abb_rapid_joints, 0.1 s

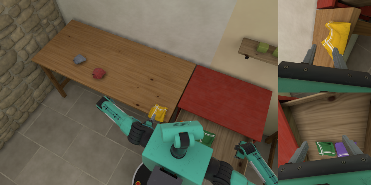R joints -11 79 -11 136 55 -73 139, 389 -384 887, 25 0 -97, -97 -1 -25, 90. L joints 44 64 -123 137 -58 -92 26, 357 272 864, 97 0 -25, -25 -2 -97, 43. Torso joints 666. Base. Camera -278 9 2385, 44 27 -85, 47 -88 -4
T_ROB_R: MoveAbsJ [-10.9,78.6,-11.1,136.0,55.0,-73.4,139.1], vmax, fine, tool0;
T_ROB_R: g_MoveTo 90.0;
T_ROB_L: MoveAbsJ [44.2,63.8,-122.6,136.9,-58.3,-91.6,25.8], vmax, fine, tool0;
T_ROB_L: g_MoveTo 43.0;
Set_torso [666.1];
Set_base [0.0,0.0,0.0];

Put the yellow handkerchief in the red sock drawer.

T_ROB_L: MoveAbsJ [41.5,63.2,-121.7,135.5,-60.2,-92.1,26.3], vmax, fine, tool0;
T_ROB_L: g_MoveTo 45.5;
Set_base [-0.1,0.1,0.0];
